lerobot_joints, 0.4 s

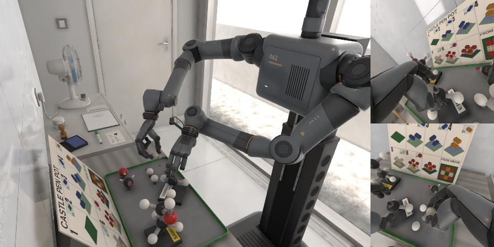R joints 44 75 -67 109 75 -38 59, 548 -211 922, -28 47 -84, 95 -1 -32, 19, tips 16 30 123, 25 65 124, 6 65 124, -14 43 56. L joints 34 -7 -65 70 -25 -107 112, 525 -82 918, 29 12 -95, -66 -69 -29, 53, tips 17 -12 123, 27 -81 124, 6 -81 125, -13 -40 67. Torso joints 743. Base. Camera 838 536 1481, -44 -76 -47, -87 49 2
{"right_j1.pos": 43.9, "right_j2.pos": 75.1, "right_j3.pos": -67.5, "right_j4.pos": 109.3, "right_j5.pos": 75.0, "right_j6.pos": -38.0, "right_j7.pos": 59.1, "right_grip.pos": 20, "right_thumb_x.pos": 16.1, "right_thumb_y.pos": 29.5, "right_thumb_z.pos": 122.8, "right_index_x.pos": 25.1, "right_index_y.pos": 64.8, "right_index_z.pos": 124.1, "right_middle_x.pos": 5.6, "right_middle_y.pos": 64.9, "right_middle_z.pos": 124.0, "right_ring_x.pos": -13.6, "right_ring_y.pos": 43.2, "right_ring_z.pos": 56.1, "left_j1.pos": 34.3, "left_j2.pos": -7.4, "left_j3.pos": -64.5, "left_j4.pos": 70.2, "left_j5.pos": -24.5, "left_j6.pos": -106.5, "left_j7.pos": 112.0, "left_grip.pos": 55, "left_thumb_x.pos": 16.6, "left_thumb_y.pos": -12.3, "left_thumb_z.pos": 123.4, "left_index_x.pos": 26.7, "left_index_y.pos": -81.2, "left_index_z.pos": 124.4, "left_middle_x.pos": 5.6, "left_middle_y.pos": -81.4, "left_middle_z.pos": 124.5, "left_ring_x.pos": -13.1, "left_ring_y.pos": -40.2, "left_ring_z.pos": 66.8, "t1.pos": 742.5, "forward.pos": 0.0, "left.pos": 0.0, "turn_left.pos": 0.0}

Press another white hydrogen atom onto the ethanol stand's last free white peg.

{"right_j1.pos": 43.7, "right_j2.pos": 73.0, "right_j3.pos": -67.8, "right_j4.pos": 109.2, "right_j5.pos": 71.4, "right_j6.pos": -37.7, "right_j7.pos": 62.2, "right_grip.pos": 4, "right_thumb_x.pos": 20.2, "right_thumb_y.pos": 59.6, "right_thumb_z.pos": 110.8, "right_index_x.pos": 24.2, "right_index_y.pos": 47.9, "right_index_z.pos": 118.2, "right_middle_x.pos": 5.6, "right_middle_y.pos": 49.9, "right_middle_z.pos": 117.8, "right_ring_x.pos": -13.4, "right_ring_y.pos": 43.3, "right_ring_z.pos": 56.1, "left_j1.pos": 35.3, "left_j2.pos": -8.2, "left_j3.pos": -64.8, "left_j4.pos": 68.3, "left_j5.pos": -23.0, "left_j6.pos": -107.2, "left_j7.pos": 113.9, "left_grip.pos": 55, "left_thumb_x.pos": 16.5, "left_thumb_y.pos": -12.5, "left_thumb_z.pos": 123.4, "left_index_x.pos": 26.4, "left_index_y.pos": -81.3, "left_index_z.pos": 124.4, "left_middle_x.pos": 5.6, "left_middle_y.pos": -81.4, "left_middle_z.pos": 124.6, "left_ring_x.pos": -13.2, "left_ring_y.pos": -40.4, "left_ring_z.pos": 66.0, "t1.pos": 742.9, "forward.pos": 0.0, "left.pos": 0.0, "turn_left.pos": 0.0}
